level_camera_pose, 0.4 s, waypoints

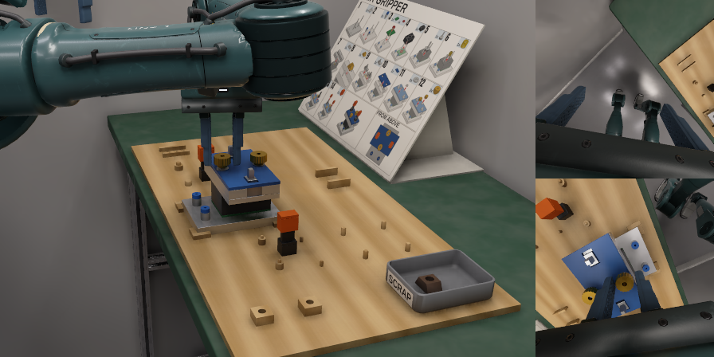R -61 375 940, 0 100 1, -100 0 -10, 31. L -365 229 1263, 0 100 0, 82 0 -57, 110. Base. Camera 484, 1 40 92, 100 -1 0
R485594485500600501400500490031 L409557566500600500582500443110 B500500500

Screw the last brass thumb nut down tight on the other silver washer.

R485594485500600501403500523020
